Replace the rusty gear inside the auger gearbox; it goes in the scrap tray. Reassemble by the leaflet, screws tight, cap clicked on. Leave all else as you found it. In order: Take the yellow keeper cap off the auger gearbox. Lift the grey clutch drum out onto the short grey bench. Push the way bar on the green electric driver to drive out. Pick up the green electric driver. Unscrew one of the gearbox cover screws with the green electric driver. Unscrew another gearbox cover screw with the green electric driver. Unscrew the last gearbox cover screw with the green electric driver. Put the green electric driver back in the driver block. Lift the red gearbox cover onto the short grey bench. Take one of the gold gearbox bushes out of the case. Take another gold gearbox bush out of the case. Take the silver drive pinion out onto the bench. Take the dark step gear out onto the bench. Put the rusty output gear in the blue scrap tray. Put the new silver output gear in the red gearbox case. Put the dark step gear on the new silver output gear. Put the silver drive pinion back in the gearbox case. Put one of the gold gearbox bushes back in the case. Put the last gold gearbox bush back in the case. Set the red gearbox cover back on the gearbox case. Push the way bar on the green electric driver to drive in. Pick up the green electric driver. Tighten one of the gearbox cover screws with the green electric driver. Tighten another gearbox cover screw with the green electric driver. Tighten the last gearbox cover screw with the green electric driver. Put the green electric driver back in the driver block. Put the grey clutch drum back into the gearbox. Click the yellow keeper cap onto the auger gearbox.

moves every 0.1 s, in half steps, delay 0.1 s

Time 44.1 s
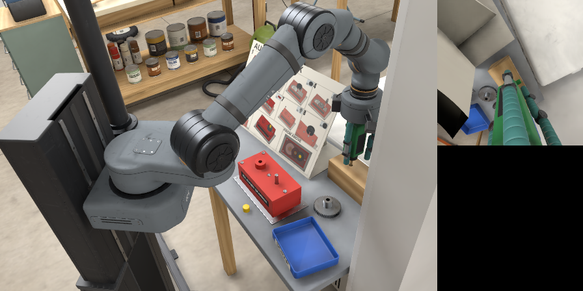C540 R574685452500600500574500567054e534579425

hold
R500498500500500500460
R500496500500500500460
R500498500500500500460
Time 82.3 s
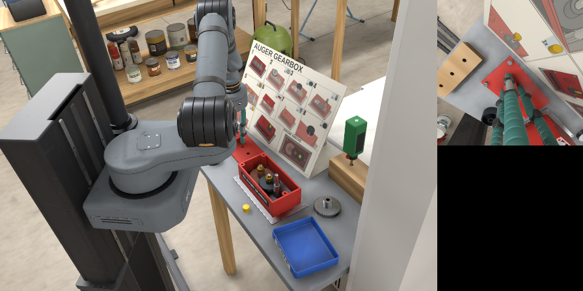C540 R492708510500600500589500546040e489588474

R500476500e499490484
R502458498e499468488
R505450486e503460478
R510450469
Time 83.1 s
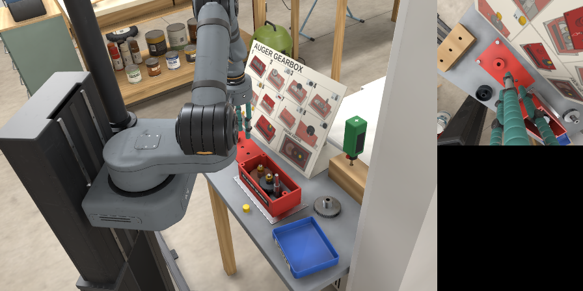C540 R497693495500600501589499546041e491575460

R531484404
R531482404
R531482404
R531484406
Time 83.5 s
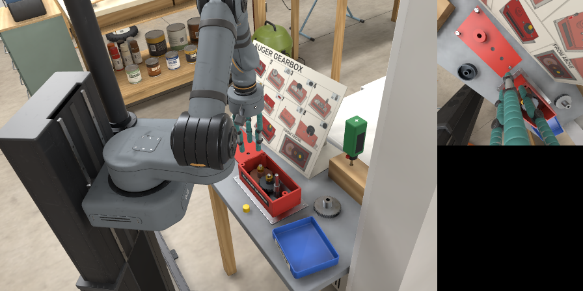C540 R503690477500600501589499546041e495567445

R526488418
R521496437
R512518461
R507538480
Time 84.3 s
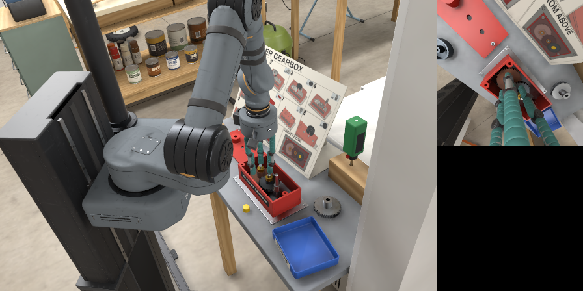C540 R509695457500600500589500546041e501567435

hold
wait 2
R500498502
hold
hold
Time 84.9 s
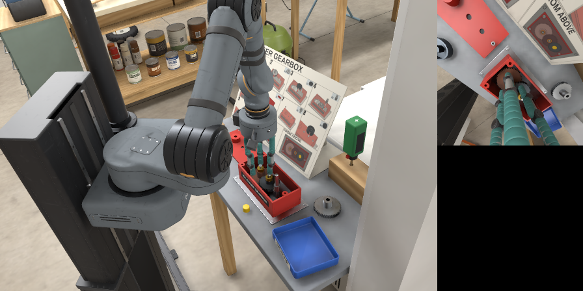C540 R509695457500600500589500546041e500567435

hold
R502500500500500500460
hold
R500500500
hold
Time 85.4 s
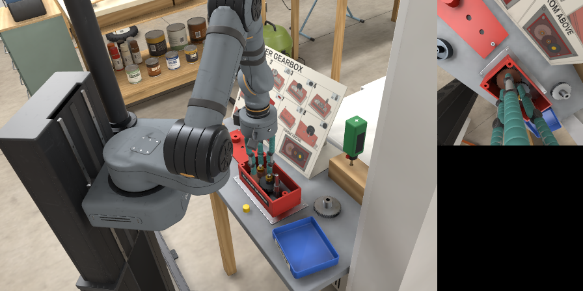C540 R510695457500600500589500546033e501567435

hold
hold
hold
hold
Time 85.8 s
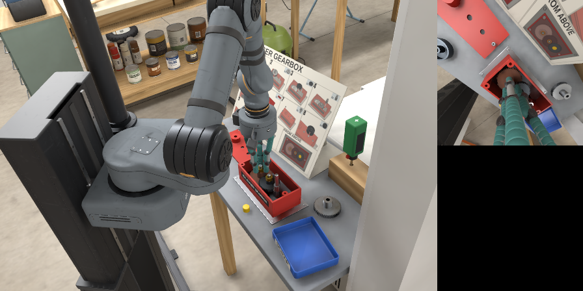C540 R509695457500600500589500546018e500567436

hold
hold
R502478500
R500458500
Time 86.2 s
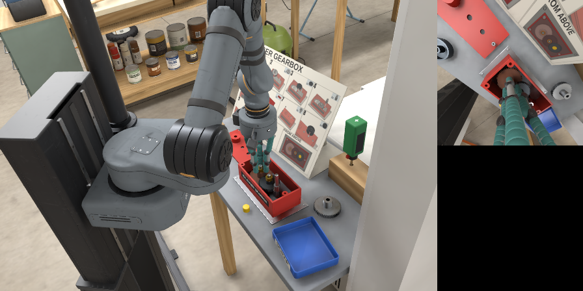C540 R509695457500600500589500546018e501567436

R494454494
R479462487
R455484474
R434504462
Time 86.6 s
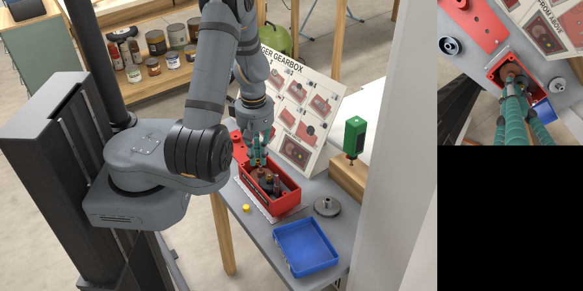C540 R506686455500600501589499546018e497560430

R428522458
R436534461
R461554476
R483570489
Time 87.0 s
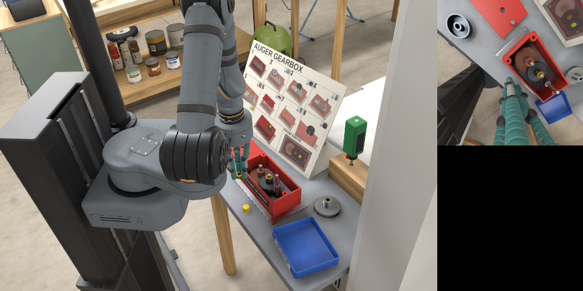C540 R492692447501600500589499546018e489561430

R496576498
R500570500
R500550498
R500528498
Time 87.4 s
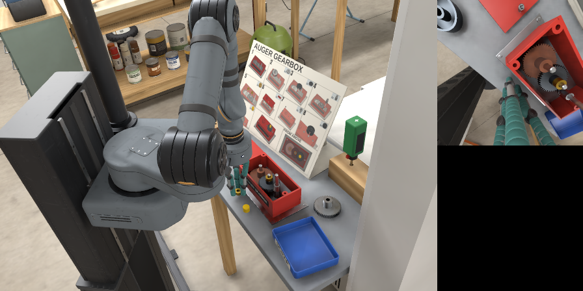C540 R491708446500600499589500546018e490574439

R500510500
Re493506476
Re493504474
Re495504478
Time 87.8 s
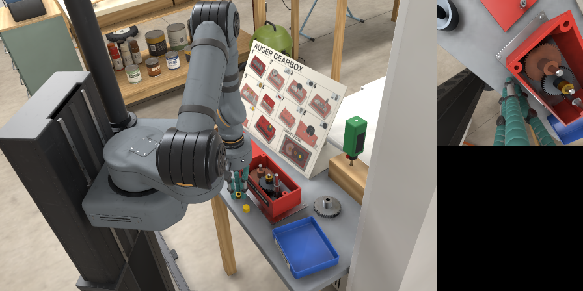C540 R491710446500600500589500546018e490577440

Re495504484
hold
hold
R500500500500500500514
R500498500
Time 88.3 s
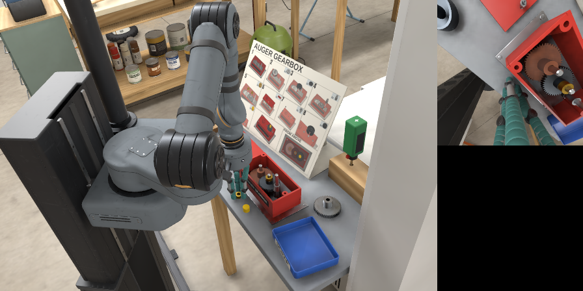C540 R491710446500600500589500546018e490578439

R500496500
R500490500
R500472500
R500452500
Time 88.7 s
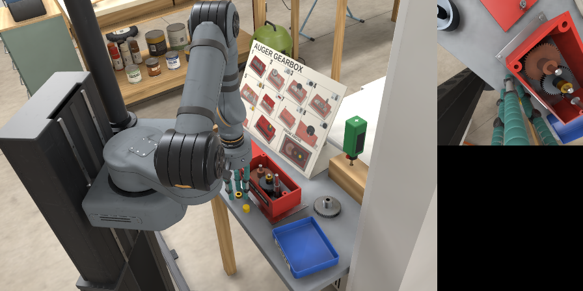C540 R491709446500600500589500546032e490577439

R500436500
R504428500
R520434501e508446467
R540448502
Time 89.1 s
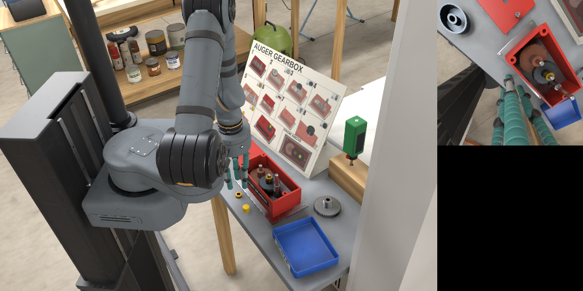C540 R491695446500600501589500546032e488565432

R568464504
R588476505
R584486503
R566498502
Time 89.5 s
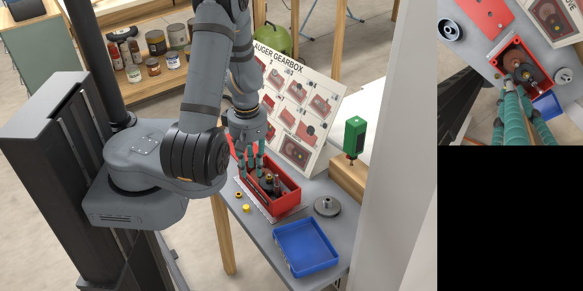C540 R502687447500600500589500546032e496558426

R540524502
R520544501
R508544502
R502532500
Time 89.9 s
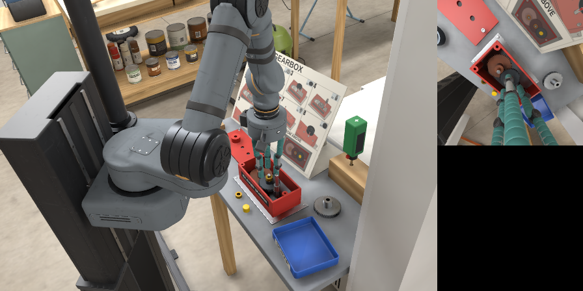C540 R514689447499600500589501546032e504563427

R500516500
hold
R500500500
hold
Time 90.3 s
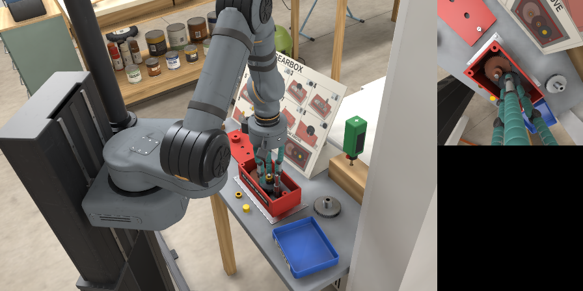C540 R515695447500600500589500546032e505566430

R500500500500500500468
hold
hold
hold
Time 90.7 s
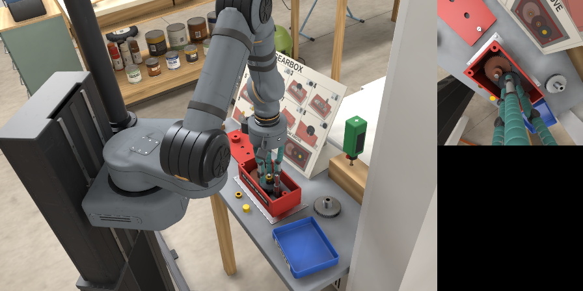C540 R515695447500600500589500546028e505566430

hold
hold
hold
hold
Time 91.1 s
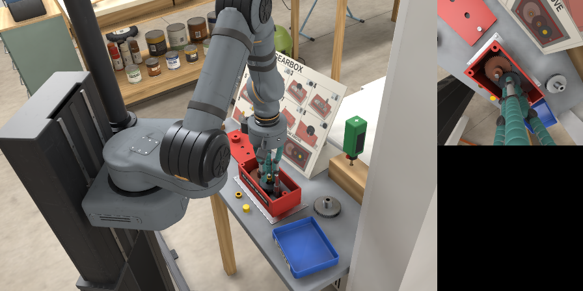C540 R515695447500600500589500546018e505566430

R500482500
R502462502
R504450504
R510448507
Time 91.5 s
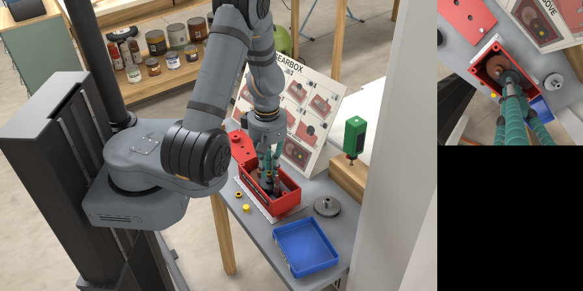C540 R515690447500600500589500546018e504563428

R523470517
R540496530
R559516545
R571526556
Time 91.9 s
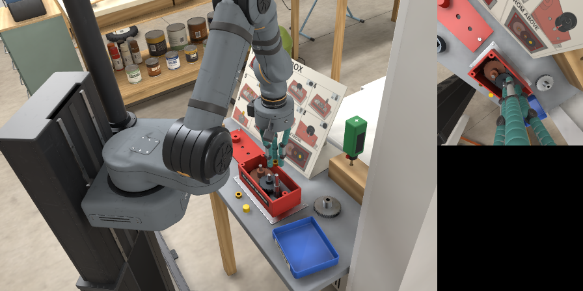C540 R521685452500600500589500546018e505560426

R565536551
R550544537
R527558523
R511568509
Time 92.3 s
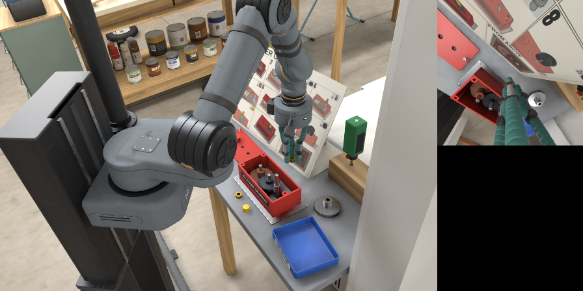C540 R534693462499600499589501546018e514569435

R502570502
R500562500
R500544498
R500524498
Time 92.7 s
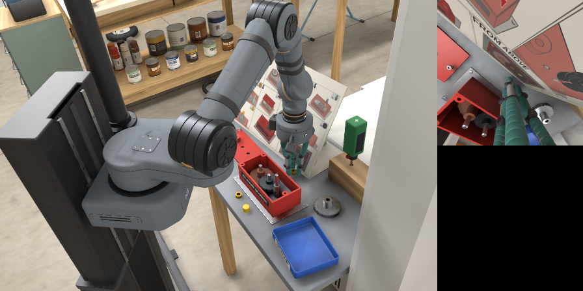C540 R534708463500600500589500546018e519581441

R498510500
hold
hold
R500502500500500500511
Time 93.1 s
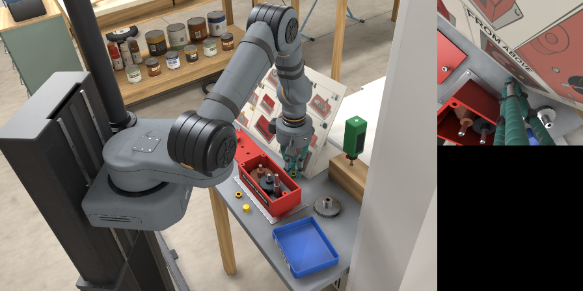C540 R534710463500600500589500546018e519583442

R500500500
R500498500
R500490500
R500472500
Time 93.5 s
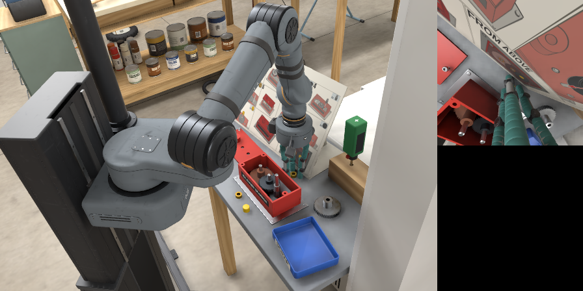C540 R534709463500600500589500546029e519583442

R500452500
R500432500
R498420498
R489422485
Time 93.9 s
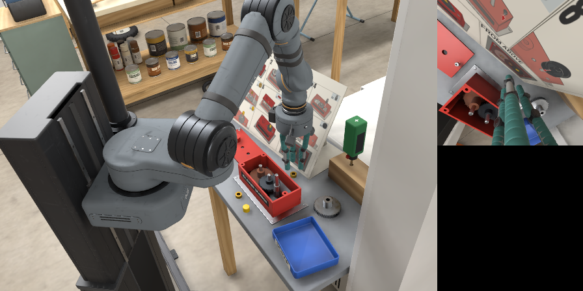C540 R534697463501600501589499546029e517575438

R480432467
R465446444
R452460425e458456432
R447472419
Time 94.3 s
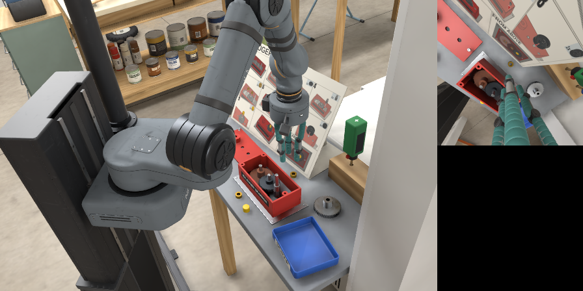C540 R529683454501600501589499546029e510562428

R452484423
R465512446
R478540469
R489562487
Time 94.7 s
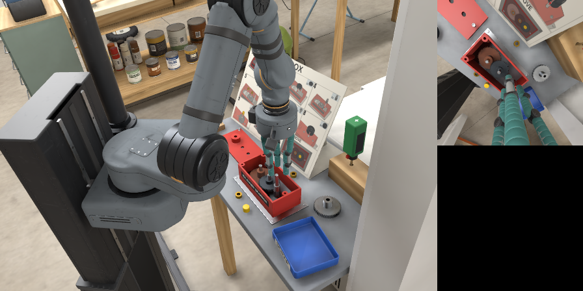C540 R520683440501600501589499546029e503557417

R498572496
R500558498
R500536500
R500516500
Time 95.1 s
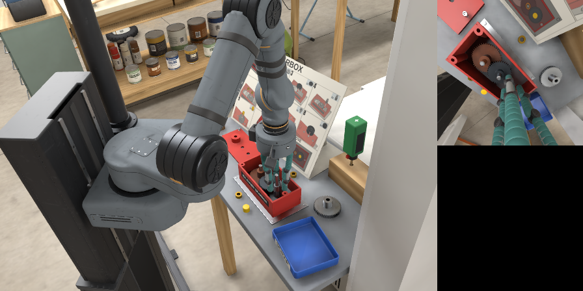C540 R519696438500600500589500546029e508566424

hold
R500500500
hold
R500500500500500500471
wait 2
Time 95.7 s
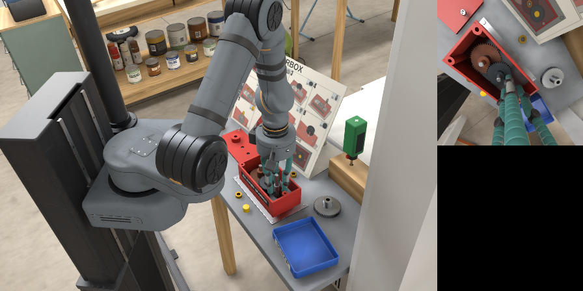C540 R519698438500600500589500546029e509568425

hold
hold
hold
hold
